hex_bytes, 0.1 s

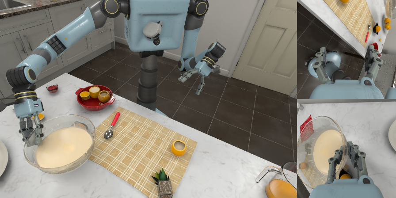R -344 535 367, 29 70 -66, -91 41 3, 7. L 243 539 730, -53 71 -47, -79 -61 -2, 104. Camera 1454, 5 65 76, 100 -7 0

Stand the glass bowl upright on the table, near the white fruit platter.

7FD8138447E1814820FF5800800800800800800000
